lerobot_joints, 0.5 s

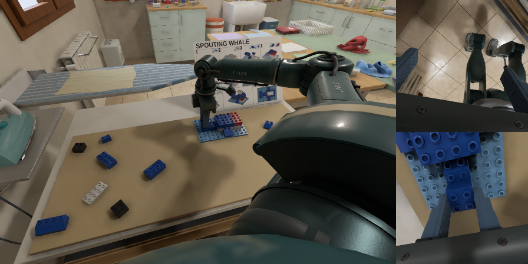R joints 78 74 -86 92 -94 82 -40, 443 -449 881, 1 0 -100, -85 53 -1, 30. L joints -6 121 33 125 -50 91 -133, 300 282 1125, 0 0 -100, 0 -100 0, 110. Torso joints 374. Base. Head -45 43. Camera 88 -59 1308, 52 -52 -68, -71 -71 0
{"right_j1.pos": 78.1, "right_j2.pos": 74.1, "right_j3.pos": -86.1, "right_j4.pos": 92.0, "right_j5.pos": -93.7, "right_j6.pos": 82.0, "right_j7.pos": -40.0, "right_grip.pos": 28, "left_j1.pos": -5.7, "left_j2.pos": 121.0, "left_j3.pos": 33.2, "left_j4.pos": 125.4, "left_j5.pos": -50.2, "left_j6.pos": 90.9, "left_j7.pos": -133.4, "left_grip.pos": 100, "t1.pos": 374.2, "forward.pos": 0.0, "left.pos": 0.0, "turn_left.pos": 0.0, "pan.pos": -45.1, "tilt.pos": 42.6}

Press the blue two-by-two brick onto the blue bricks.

{"right_j1.pos": 77.4, "right_j2.pos": 73.8, "right_j3.pos": -86.2, "right_j4.pos": 91.4, "right_j5.pos": -93.7, "right_j6.pos": 81.4, "right_j7.pos": -40.2, "right_grip.pos": 18, "left_j1.pos": -5.9, "left_j2.pos": 121.2, "left_j3.pos": 33.4, "left_j4.pos": 125.2, "left_j5.pos": -50.1, "left_j6.pos": 90.9, "left_j7.pos": -133.4, "left_grip.pos": 100, "t1.pos": 373.6, "forward.pos": 0.1, "left.pos": 0.0, "turn_left.pos": 0.0, "pan.pos": -45.1, "tilt.pos": 42.6}
